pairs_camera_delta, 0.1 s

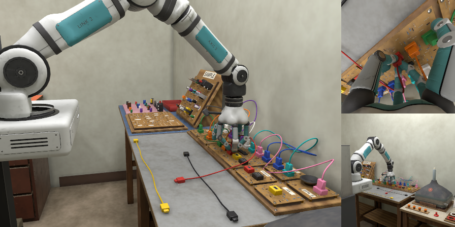R 217 117 969, 2 97 23, 98 -7 21, 5, tips 0 -13 144, 96 -29 138, 5 7 140, -5 7 140, -27 -7 141. Base. Camera 373, 0 -98 -22

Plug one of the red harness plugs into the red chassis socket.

position x=+2 y=+3 z=+2 rotation rx=+0.1 ry=+0.1 rz=-0.3 grip=+24 thumb thumb_x=+0 thumb_y=+32 thumb_z=-26 index index_x=+0 index_y=+0 index_z=+0 middle middle_x=-19 middle_y=-27 middle_z=-33 ring ring_x=+19 ring_y=-27 ring_z=-32 little little_x=+0 little_y=+0 little_z=+0 | base forward=+0 left=+0 turn_left=+0.0
